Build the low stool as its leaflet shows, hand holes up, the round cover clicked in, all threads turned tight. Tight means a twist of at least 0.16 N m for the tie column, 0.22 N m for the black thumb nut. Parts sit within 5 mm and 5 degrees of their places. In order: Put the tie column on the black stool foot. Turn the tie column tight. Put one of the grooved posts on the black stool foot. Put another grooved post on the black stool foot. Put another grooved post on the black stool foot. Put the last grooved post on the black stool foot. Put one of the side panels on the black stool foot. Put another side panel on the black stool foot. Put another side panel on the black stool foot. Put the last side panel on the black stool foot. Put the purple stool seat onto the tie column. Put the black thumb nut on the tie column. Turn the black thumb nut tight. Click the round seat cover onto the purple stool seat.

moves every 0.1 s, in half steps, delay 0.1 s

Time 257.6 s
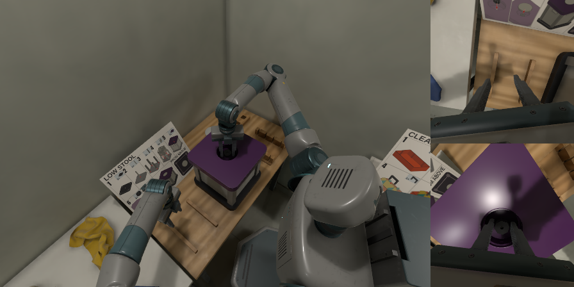C552 R502699390500600500597500523042e556642455 L444724326500600500534500594060e440633244

R502498496500362500500e492510499
R502498496500362500500
R502498496500362500500
R502498496500360500500e494512502
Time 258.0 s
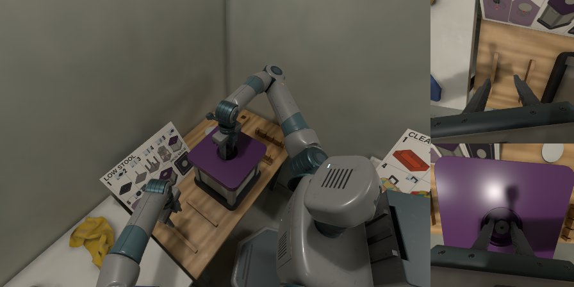C552 R502699390500600500553500585042e555644455 L444724326500600500534500594060e440634244

R500498497500360500500
R499496496500360500500
R501498494500384500500
R502498496501426502500
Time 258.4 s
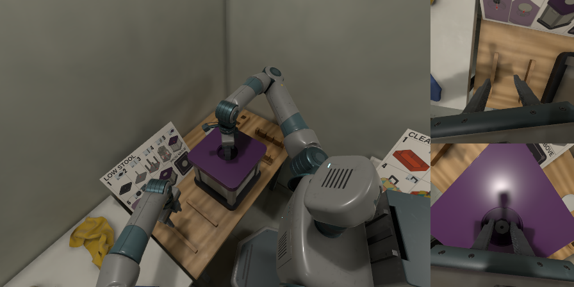C552 R502698390500600500487500599042e554646455 L444724326500600500534500594060e440633244

hold
hold
hold
hold
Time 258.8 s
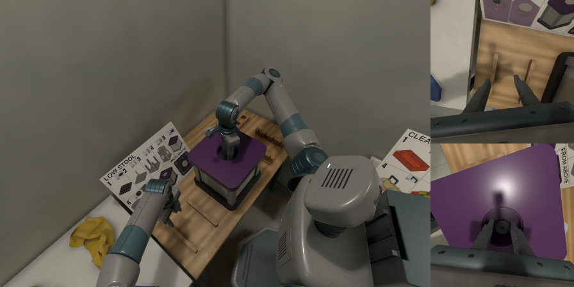C552 R502698389499600500456500590042e554647455 L444724326500600500534500594060e440633244

R500498497500500500460
R500498497500500500460
R500498497500500500490
R500498497500500500490
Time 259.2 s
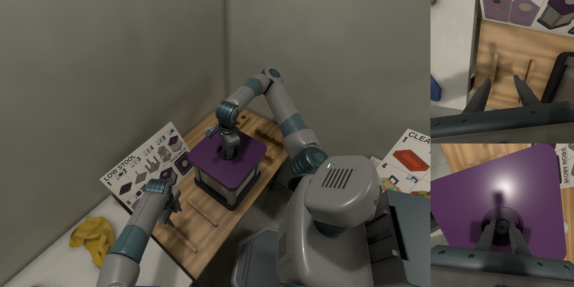C552 R502698389499600500456500590034e554647455 L444724326500600500534500594060e440633244

R500498497500506500490
R500498497500542500500e502490499
R500498497500586500500
R502498496500618500500
R502498496500632500500e504486499
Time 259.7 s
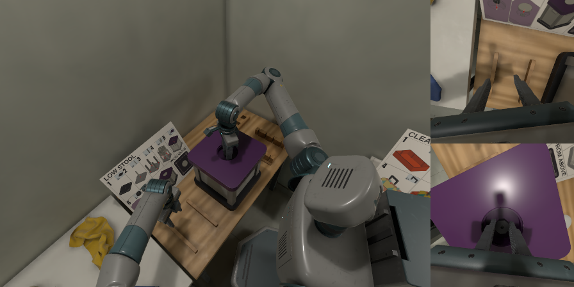C552 R502698389500600500482500598034e554646455 L444724326500600500534500594060e440633244

R502498496500636500500
R502498496500638500500
R502498496500640500500e502490499
R502498496500640500500
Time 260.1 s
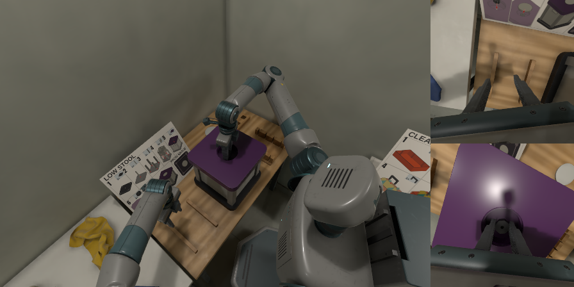C552 R502699390500600501547500588034e554644455 L444724326500600500534500594060e440634244

R502498496500640500500e504486499
R502498496500640500500
R502498496500638500500
R502498496500638500500e504488499
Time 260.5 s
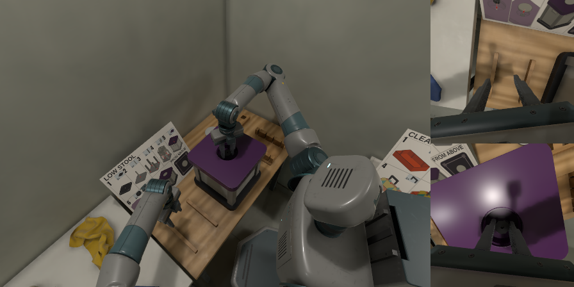C552 R502699390500600501596500529034e555642454 L444724326500600500534500594060e440633244

R502498496500638500500
R501498494500640500500
R499498496500640500500e504486499
R499498496500640500500
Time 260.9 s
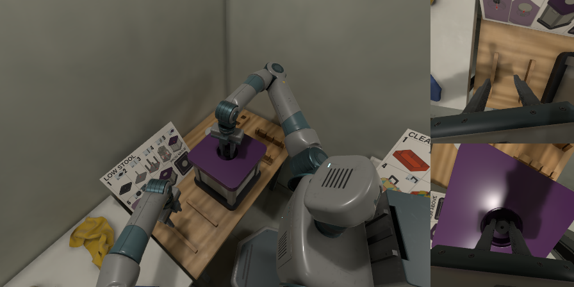C552 R502699390500600500583500445034e556639454 L444724326500600500534500594060e440633244

R499498496500640500500
R499498496500640500500e503488497
R499498496500638500500
R499498496500638500500e506484498
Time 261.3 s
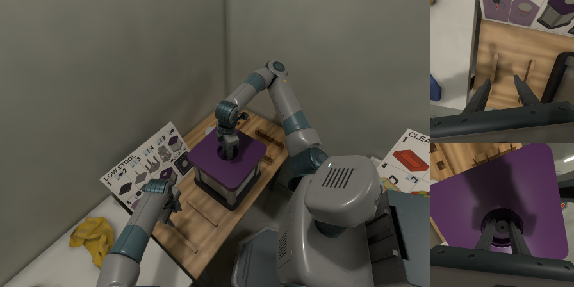C552 R502699390501600500529500404034e557638454 L444724326500600500534500594060e440633244

R499498496500638500500
R499498496500640500500
R499498496500640500500e506486498
R500498497500640500500
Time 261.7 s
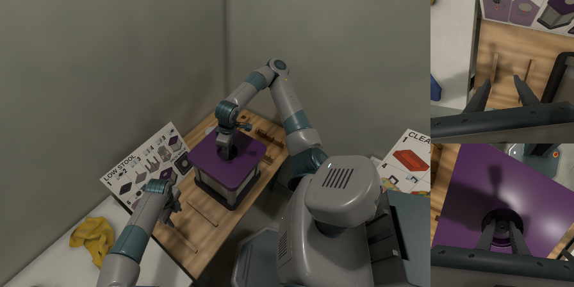C552 R502699389500600500454500411034e558635453 L444723326500600500534500594060e440633244

R500498497500640500500
R500498497500640500500e505484496
R500498497500638500500
R500498497500632500500
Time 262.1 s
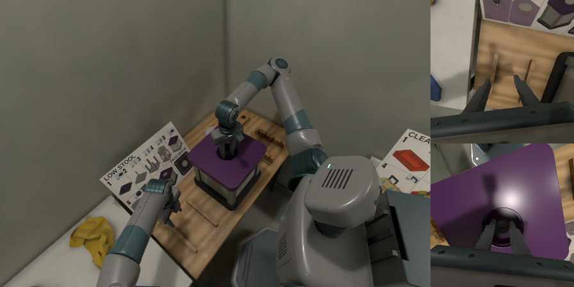C552 R502699389500600500402500479034e559632453 L444723326500600500534500594060e440634244

R500498497500596500500
R500498497500554500500
hold
hold
